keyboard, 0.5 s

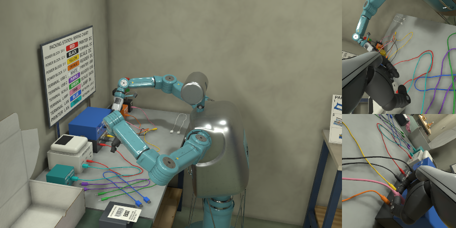R -293 871 1896, -15 99 3, -19 0 -98, 1, tips 18 35 106, 19 56 108, 6 45 63. L -220 777 1381, -26 96 6, -20 0 -98, 12, tips 18 -28 106, 18 -66 107, 7 -43 74. Base. Camera 974, 2 40 92, 100 -4 0

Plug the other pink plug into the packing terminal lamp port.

R> a11 r1 w4 i1 q2 j6 x1 thumb 2 10 -7 index 3 -8 -8 middle 0 0 -1
